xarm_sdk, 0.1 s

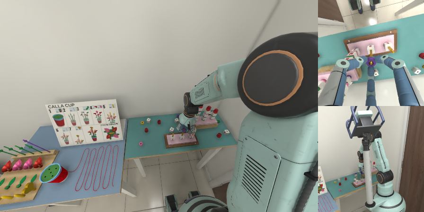R 388 -6 941, 0 0 -100, 67 74 0, 21, tips 0 -18 146, 16 9 146, -16 9 146. Base. Camera 52 199 1523, 69 -9 -72, -13 -99 0
arm.set_servo_cartesian([388.1, -6.4, 941.0, -179.9, 0.0, 137.8])
arm.set_gripper_position(128)
arm.move_thumb(0.0, -18.4, 146.3)
arm.move_index(16.5, 9.3, 146.4)
arm.move_middle(-16.1, 9.3, 146.3)
base.move(0.0, 0.0, 0.0)

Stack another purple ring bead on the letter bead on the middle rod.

arm.set_servo_cartesian([388.1, -6.4, 909.0, -180.0, 0.1, 137.8])
arm.set_gripper_position(40)
arm.move_thumb(0.0, -14.1, 144.9)
arm.move_index(9.5, 6.3, 143.4)
arm.move_middle(-9.7, 5.5, 144.1)
base.move(-0.2, -0.2, 0.0)
